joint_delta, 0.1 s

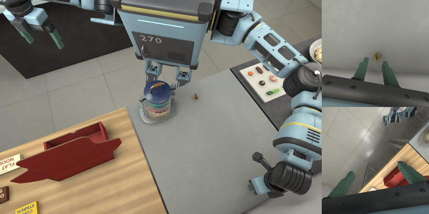R joints 145 79 -90 123 -63 115 -130, 309 -379 340, 0 0 -100, 0 100 0, 110. L joints 101 55 -93 67 90 -80 41, 556 469 59, 0 -1 -100, -47 88 -1, 35. Torso joints 468. Base. Camera 719 149 817, -46 -12 -88, -24 97 -1

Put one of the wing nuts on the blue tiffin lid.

L496500500497499504499500
